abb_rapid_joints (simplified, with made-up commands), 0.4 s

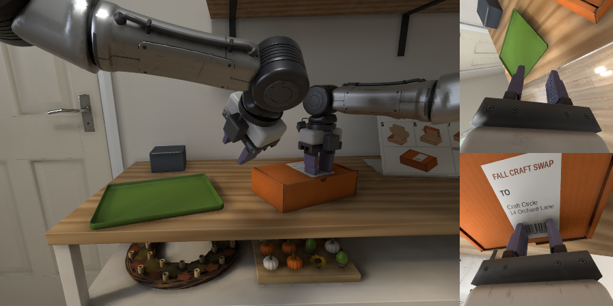R joints -11 -3 -39 96 -9 -89 16, 248 11 81, 1 1 -100, 38 -92 0, 36. L joints -26 46 -72 128 -57 -90 34, 86 220 182, 66 27 -70, -52 -52 -68, 40. Torso joints 681. Base. Camera -381 241 288, 97 0 -25, -1 -100 -3
T_ROB_R: MoveAbsJ [-10.5,-2.6,-39.4,96.0,-8.7,-89.1,16.3], v10, fine, tool0;
T_ROB_R: g_MoveTo 35.8;
T_ROB_L: MoveAbsJ [-26.0,45.7,-72.0,127.7,-56.7,-90.3,33.7], v10, fine, tool0;
T_ROB_L: g_MoveTo 40.3;
Set_torso [681.5];
Set_base [0.0,0.0,0.0];

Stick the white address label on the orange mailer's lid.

T_ROB_R: MoveAbsJ [-10.7,-2.8,-39.4,100.3,-8.8,-94.0,15.7], v60, fine, tool0;
T_ROB_R: g_MoveTo 75.9;
T_ROB_L: MoveAbsJ [-26.0,45.7,-72.0,127.7,-56.7,-90.2,33.7], v10, fine, tool0;
T_ROB_L: g_MoveTo 80.3;
